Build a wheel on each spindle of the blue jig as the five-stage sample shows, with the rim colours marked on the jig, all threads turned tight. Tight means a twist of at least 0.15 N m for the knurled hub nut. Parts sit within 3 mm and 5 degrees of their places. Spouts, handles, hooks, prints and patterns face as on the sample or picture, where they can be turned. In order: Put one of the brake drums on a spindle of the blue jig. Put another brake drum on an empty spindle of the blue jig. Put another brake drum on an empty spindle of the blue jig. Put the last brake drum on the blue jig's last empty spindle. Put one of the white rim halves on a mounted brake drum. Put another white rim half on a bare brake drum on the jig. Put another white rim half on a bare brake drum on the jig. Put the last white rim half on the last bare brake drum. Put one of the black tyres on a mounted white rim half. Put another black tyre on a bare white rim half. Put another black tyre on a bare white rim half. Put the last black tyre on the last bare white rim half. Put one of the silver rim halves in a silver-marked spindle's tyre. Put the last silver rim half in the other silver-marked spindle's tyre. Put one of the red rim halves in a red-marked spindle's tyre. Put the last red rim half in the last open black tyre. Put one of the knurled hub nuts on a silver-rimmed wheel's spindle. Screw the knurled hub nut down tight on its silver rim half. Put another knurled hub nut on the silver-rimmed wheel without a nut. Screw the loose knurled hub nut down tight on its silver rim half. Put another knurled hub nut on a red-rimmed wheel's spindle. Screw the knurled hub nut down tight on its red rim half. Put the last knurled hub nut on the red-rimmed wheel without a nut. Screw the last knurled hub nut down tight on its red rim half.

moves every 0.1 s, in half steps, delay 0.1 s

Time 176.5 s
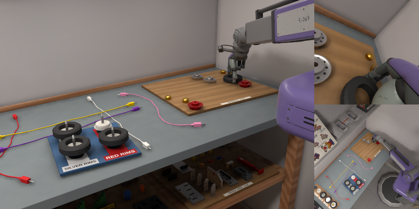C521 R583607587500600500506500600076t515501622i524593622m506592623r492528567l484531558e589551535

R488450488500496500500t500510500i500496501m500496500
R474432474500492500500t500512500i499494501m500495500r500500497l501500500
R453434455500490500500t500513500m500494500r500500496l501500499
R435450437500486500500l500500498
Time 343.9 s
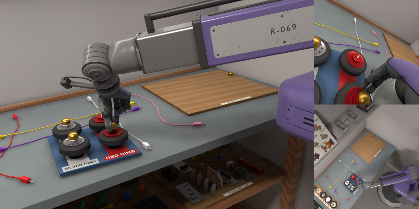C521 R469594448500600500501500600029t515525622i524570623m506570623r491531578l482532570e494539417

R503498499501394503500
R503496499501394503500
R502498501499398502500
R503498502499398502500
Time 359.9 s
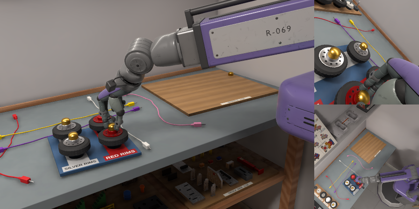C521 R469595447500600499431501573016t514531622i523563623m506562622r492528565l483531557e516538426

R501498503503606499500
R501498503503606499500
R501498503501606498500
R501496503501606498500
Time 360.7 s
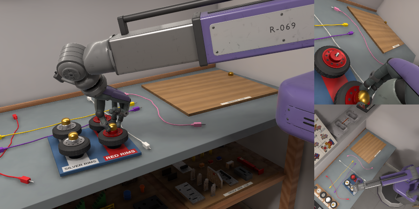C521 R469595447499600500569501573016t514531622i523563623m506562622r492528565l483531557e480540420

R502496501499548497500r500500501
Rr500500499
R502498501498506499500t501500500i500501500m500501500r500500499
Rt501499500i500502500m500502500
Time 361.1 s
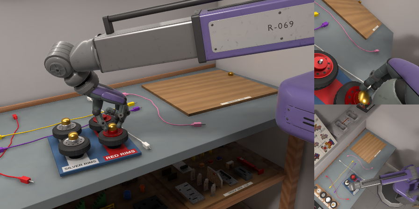C521 R469595448500600500586500550020t514529622i523564623m506564622r492528566l483531557e472540426

Rt501496500i500504500m500504500
Ri500503500m500503500
Rr500500502l500500502
R502498501500486500500i500501500m500501500r500500503l499501505
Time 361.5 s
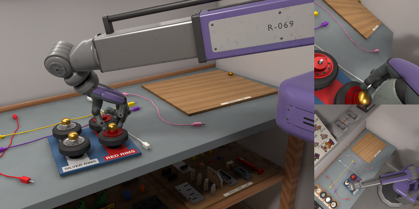C521 R469595448500600500587500550027t514525622i524568623m506568622r492528566l483531557e471540427

R502498501502464501500i500501500m500501500r499502506l500500505
R503498499502436501500i500501500r499502506l500501508
R503498499500412500500i500501500m500501500r499501505l500500505
R503498499500400500500r500500505
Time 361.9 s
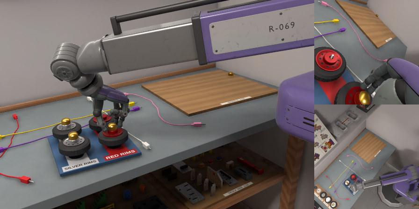C521 R469595448500600500566500575028t514525622i524569623m506569622r492530573l483531564e476540422

R503498499501394503500r500501503l500501502
R502498501501394503500r500501503l500501505
R502498501501392503500
R502498501499394502500
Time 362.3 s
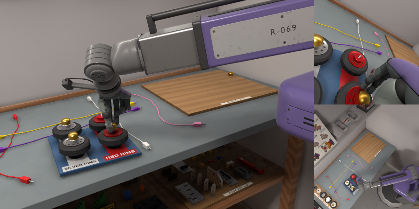C521 R469595448501600500497500600029t515525622i524569623m506569622r491531578l482532569e495539417

R503498499499394502500
R503498499501396503500
R503498499501398503500
R503498502499400502500
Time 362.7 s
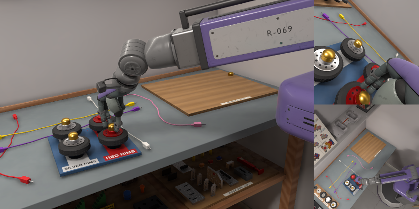C521 R469595447501600500435501576029t515525622i524569623m506569622r491531579l482532570e513538423

R502496504498402503500
R501496503498402503500
R502498501498398503500
R502498501498396503500
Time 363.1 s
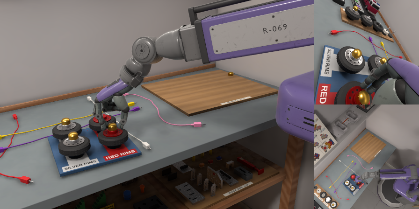C521 R469595447501600501401501516029t515525622i524569623m506569622r491531579l482532570e519538438

R502496501497396501500
R502496501497394501500
R500498500497392501500
R502498501497392501500
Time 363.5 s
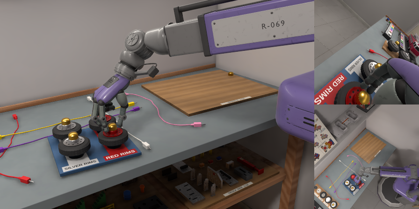C521 R469595447500600501417501445029t515525622i524569623m506569622r491531579l482532570e512539454

R502496501498394499500
R502496501498394499500
R502498501498394499500
R502498501498402496500t500503500i500499500m500499500
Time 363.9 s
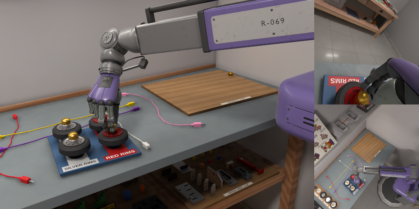C521 R469595447499600501478501402029t515525622i524569623m506569622r491531579l482532570e494539463

R502496501499418497500t500505500i500497500m500497500
R502496501498442499500t500505500m500497501
R502496501498472499500t500505500i500497500m500497501
R503498499499500497500t501500500i500497500m500496500
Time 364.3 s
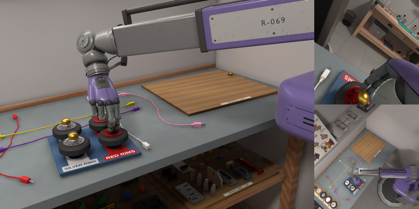C521 R469594448499600500539500408022t515529622i524567623m506566623r491531579l482532570e479540462

R503498499501528498500t500499500i500497500m500496500
R503498499500556500500t500503499i500499500m500499499
R503498499500582500500t501511497i500498499m500496498r500500497l500500499
R503498499500598500500t502517494i499495498m500493497r500499496l501499496
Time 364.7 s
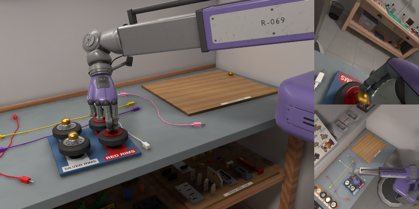C521 R469595447500600500513500401019t514529622i524564623m506564623r491531578l482532570e482540463

R503498499500604500500t503520493i499492498m500491497r500499496
R503498499499606502500r500499496l502500496
R501496498501606503500m499492497r500499496l502500496
R501498498501606503500r500499496l501500496
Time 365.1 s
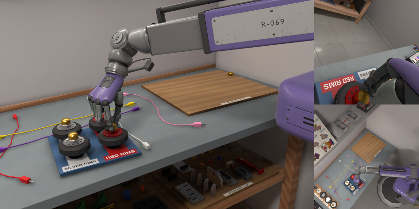C521 R469595448501600500443500418016t514531622i524563622m507562622r492530574l483531565e501540462

R501498498501608503500r500499496l501499496
R501498498502608501500r500499496l500499496
R500498500502606501500r500499496
R500498500502604501500r500499496l500500498
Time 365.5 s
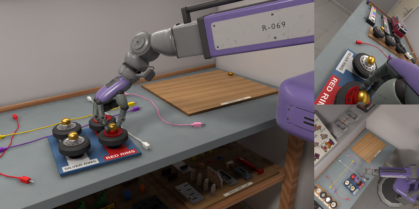C521 R469595448501600500402501481016t514531622i524563622m506562622r492529569l484530559e516539448

R500498500501600503500r500500496l500501498
R500498500502598501500
R500498500502600501500
R500498500502602501500r500500497
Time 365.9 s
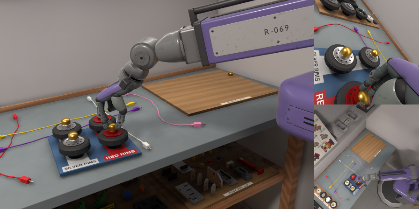C521 R469595447501600499413502550016t514531622i524563622m506562622r492528566l483531557e519538432

R500498500502604501500
R499498502503606499500
R501498503503608499500
R501498503501606498500
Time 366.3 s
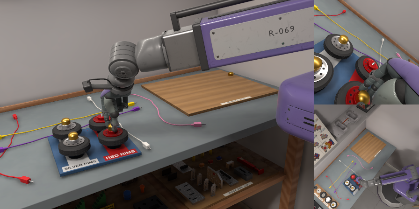C521 R469595447500600499470501595016t514531622i524563622m506562622r492528565l483531556e508539420

R501498503501606498500
R501498503501608498500
R501498503501608498500
R501498503499604497500t503514495i499495499m500494498
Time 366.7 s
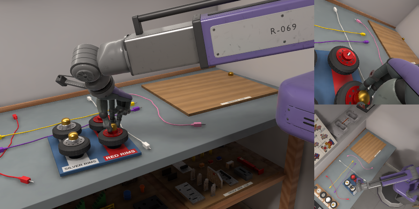C521 R469595447499600500544501590016t514531622i524563622m506562622r492528565l483531556e488539417

R501496503499588497500t501505499i500498500m500498500r500500499
R501496503499568497500t500499500i500501500m500501500r500500501
R503498502499538497500r499500500
Ri500501500r500500499
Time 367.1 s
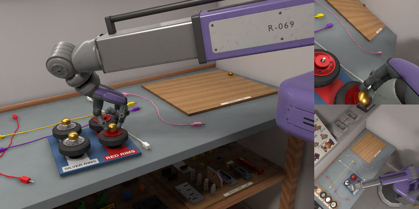C521 R469595448499600500585500552019t513529622i524564623m506564623r492528565l483531556e473540425

R502498501t501500500i500501500m500501500r500500499
Rt501498500i500503500m500503500
Rt501497500i500503500m500504500
Rt501497499i500501500
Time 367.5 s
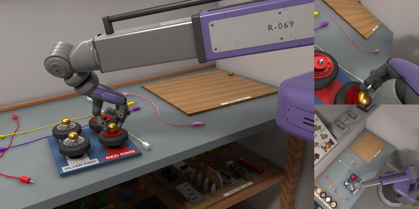C521 R469595448500600500586500550023t514528622i524566622m506565622r492528565l483531556e471540426

R502498501500498500500i500501500m500502500r500500503l500499504
R502498501500478500500t500499500i500501500m500502500r500501506l499500505
R503498499499452502500i500502500l499501509
R503498499499426502500t501500500r499503506l500501506
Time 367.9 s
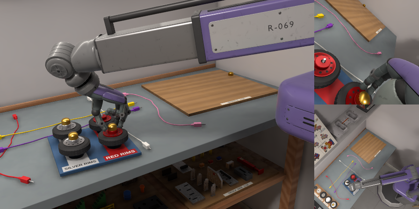C521 R469595448500600500581500559028t514525622i524567622m506569622r492529570l482531560e472540425

R503498499500406500500t501500500i500502500m501501500r500501505l500501504
R503498499502396501500r500501503l500501503
R503498499501392503500r500501503
R502498501501394503500r499501503l500500505
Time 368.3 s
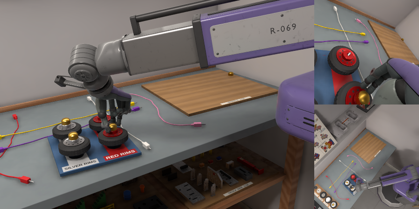C521 R469595448501600500527500596029t515525622i524570623m507570622r492530575l482532566e487539418

R502498501501394503500l500500504
R502498501501396503500r500500501l500500502
R503498499501394503500l500501501
R503498499499394502500
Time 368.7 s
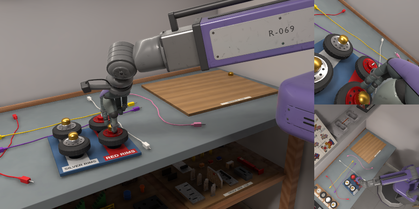C521 R469595448501600500453501588029t515525622i524570623m507570622r491531579l482532570e507539420

R503498499499398502500l500500501
R502498501499402502500
R501498503498402503500
R501496503498400503500
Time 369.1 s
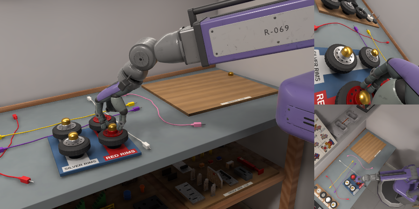C521 R469595447502600500406501534029t515525622i524570623m507570622r491531578l482532570e518538431

R501496503498398503500
R502498501498396503500
R502498501497394501500
R502498501497394501500
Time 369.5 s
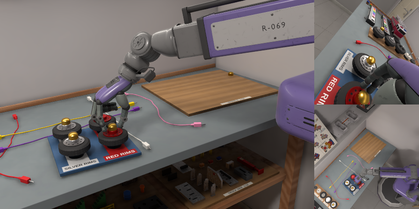C521 R469595447500600501407501462029t515525622i524570623m507570622r491531578l482532571e516539448

R502496501497394501500
R502496501497392501500
R502498501497394498500
R502498501498394496500
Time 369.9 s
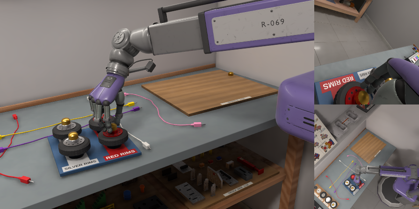C521 R469595447499600501459500409029t515525622i524570623m507570622r491531578l482532571e502539461

R502498501499394497500i500502500
R502496501498408499500t500504500i500499500m500497500
R502496501498426499500i500495500m500496500
R503496499499456497500t500504500i500492500m500496500
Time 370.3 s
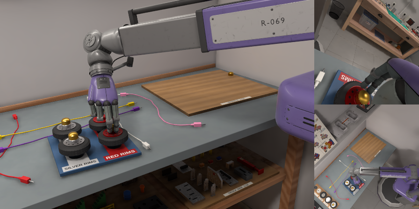C521 R469595447499600500527500404027t515527622i524570623m507568622r491531578l482532571e483540463

R503498499499482497500t500504500i500498500m500496500
R503498499499512497500i500497500m500496500
R501498498500540500500t500504499i499500500m500499500r500500499
R503498499500568500500t501511496i499496499m499496498r500499496l501500497
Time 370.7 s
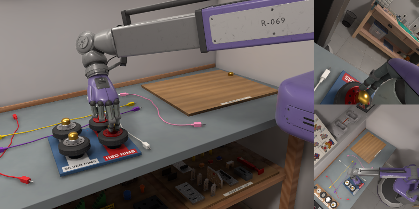C521 R469595447500600500533500405020t515529622i524564623m507564623r491531578l482532571e478540462

R503498499500590500500t502518493i499493498m499493496l502499496
R503498499500602500500t503518493i499492498m499493497r500499496
R503496499499606502500i499492498m500493497r500499496l502500496
R501496498499606502500t503517494m500493498r500499496l502499496
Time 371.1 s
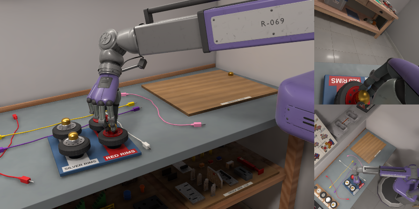C521 R469595448501600500470500405016t515531621i524563622m506563621r492530575l483531566e493540464

R501496498501608503500r500499496l501499496
R501496498502608501500r500499496l501499496
R501498498502608501500t503518493r500499496
R501498498501606503500r500499496l500500497
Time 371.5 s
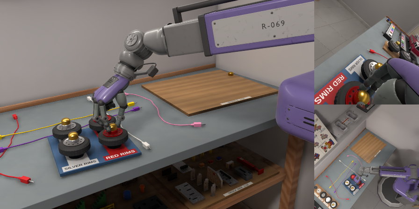C521 R469595448501600500412501452016t515531621i524563622m506562622r492529570l484530561e511539455

R502498501501606503500r500499496
R500498500502604501500
R500498500502598501500r500500497l500501499
R500498500502598501500
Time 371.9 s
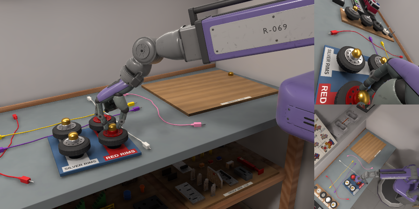C521 R469595447501600499403501525016t514531621i524562622m506562622r492528567l483530558e519539438

R500498500502600501500
R499498502503602499500t506517494r500501497l501500500
R501496503503606499500
R501496503503606499500
